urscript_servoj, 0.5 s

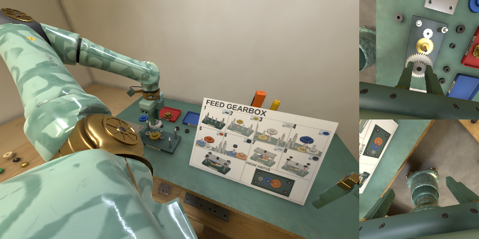R joints 123 18 -96 107 -101 102 -126, 411 -26 249, 0 0 -100, 0 -100 0, 110. L joints 50 125 -63 124 125 -74 -28, 249 532 151, -1 0 -100, 77 64 -1, 26. Torso joints 277. Base. Head 62 39. Camera 132 76 524, 37 69 -63, 88 -47 0
servoj([2.1483, 0.3186, -1.6831, 1.8631, -1.7560, 1.7879, -2.1922]) # right
rq_move(0) # right
servoj([0.8732, 2.1861, -1.0938, 2.1620, 2.1831, -1.2961, -0.4826]) # left
rq_move(195) # left
set_torso([0.277])
set_base([0.000, 0.000, 0.0000])
set_head([1.0817, 0.6767])

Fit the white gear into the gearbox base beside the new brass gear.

servoj([2.1478, 0.3184, -1.6830, 1.8618, -1.7552, 1.7880, -2.1933]) # right
servoj([0.8248, 2.0770, -1.0944, 2.1368, 2.0702, -1.2386, -0.4104]) # left
rq_move(255) # left
set_base([0.000, 0.000, 0.0001])
